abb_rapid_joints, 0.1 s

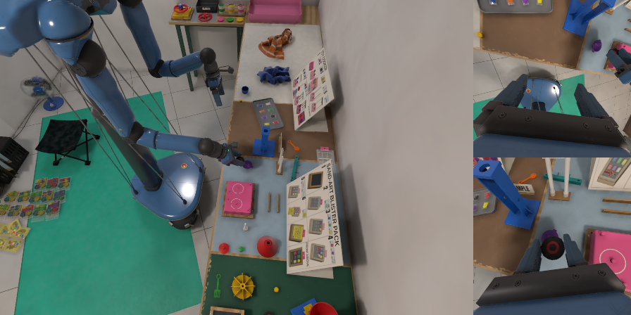R joints 2 -3 89 20 -46 151, 556 -172 106, 64 22 -74, 31 -95 -1, 45. L joints -13 -3 123 8 -105 -163, 437 110 242, 21 -20 -96, 0 -98 20, 94. Torso joints 831. Base. Camera 621 -864 1191, -6 54 -84, 100 8 -3
T_ROB_R: MoveAbsJ [2.3,-3.3,88.8,20.0,-46.4,150.9], vmax, fine, tool0;
T_ROB_R: g_MoveTo 44.8;
T_ROB_L: MoveAbsJ [-13.1,-2.8,122.6,8.2,-105.2,-162.6], vmax, fine, tool0;
T_ROB_L: g_MoveTo 94.0;
Set_torso [831.4];
Set_base [0.0,0.0,0.0];

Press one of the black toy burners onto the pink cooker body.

T_ROB_R: MoveAbsJ [9.6,-3.1,87.8,22.5,-46.6,146.2], vmax, fine, tool0;
T_ROB_R: g_MoveTo 35.1;
